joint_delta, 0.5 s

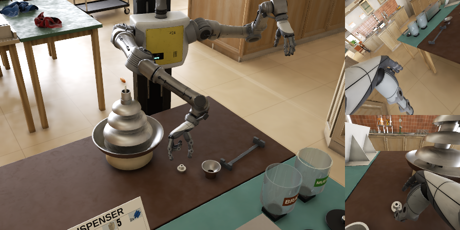R joints 94 24 -104 53 -111 87 -19, 796 -161 65, 52 -9 -85, -17 -99 0, 41, tips 12 12 134, 17 90 136, 7 47 80, -11 43 71. L joints -16 75 58 126 88 -98 21, 386 576 292, 0 0 -100, -100 0 0, 104, tips 9 10 133, 25 -112 135, 7 -113 135, -11 -113 131. Torso joints 581. Base. Camera 1855 -613 1022, -78 30 -55, 35 94 2

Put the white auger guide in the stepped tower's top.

R471473497444489474485485t502510500i499488499m500500500r500501500 B500500500
